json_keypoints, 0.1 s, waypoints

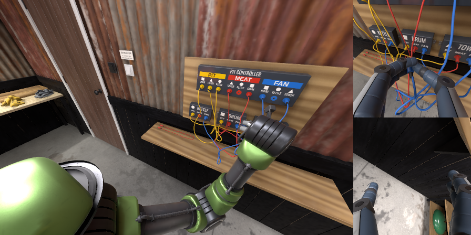R 383 -245 737, 85 -24 -47, 23 -63 74, 126, tips 0 -75 146, 12 74 147, -12 74 147. L 590 -43 1208, 80 35 -48, 32 -93 -16, 0, tips 0 8 145, 12 1 143, -12 -13 147. Base. Head 27 34. Camera 110 39 1515, 73 38 -57, 46 -89 0
{"right": {"points": [280.9, -215.9, 793.5, 366.2, -199.1, 683.1, 399.4, -291.4, 791.4], "thumb": [0.0, -74.9, 145.6], "index": [11.5, 73.7, 146.7], "middle": [-11.5, 73.7, 146.7]}, "left": {"points": [493.4, -85.6, 1265.6, 592.7, -52.5, 1206.2, 586.4, -33.8, 1209.4], "thumb": [0.0, 7.9, 145.2], "index": [11.5, 1.0, 142.9], "middle": [-11.5, -12.6, 147.3]}, "base": [0.0, 0.0, 0.000], "head": [0.478, 0.600]}

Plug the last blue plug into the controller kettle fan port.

{"right": {"points": [281.1, -215.5, 793.9, 366.1, -198.1, 683.4, 399.9, -290.4, 791.4], "thumb": [0.0, -74.8, 145.6], "index": [11.5, 73.6, 146.8], "middle": [-11.5, 73.6, 146.8]}, "left": {"points": [498.4, -113.4, 1287.1, 600.3, -90.0, 1227.5, 595.6, -70.8, 1230.3], "thumb": [0.0, -5.5, 139.3], "index": [11.5, 4.9, 140.9], "middle": [-11.5, 8.4, 137.3]}, "base": [-0.1, -0.6, 0.000], "head": [0.479, 0.603]}
